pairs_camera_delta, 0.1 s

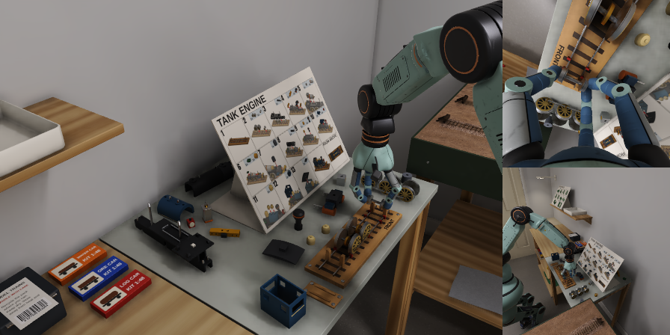R 282 70 1166, 3 86 52, -79 -30 54, 30, tips 0 -49 147, 8 6 146, -9 6 147. Base. Camera 744, -3 -85 -52

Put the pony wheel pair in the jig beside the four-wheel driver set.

position x=+0 y=+8 z=+5 rotation rx=+0.3 ry=+0.0 rz=-0.1 grip=-15 thumb thumb_x=+0 thumb_y=+9 thumb_z=-1 index index_x=-1 index_y=-6 index_z=-2 middle middle_x=+1 middle_y=-6 middle_z=-2
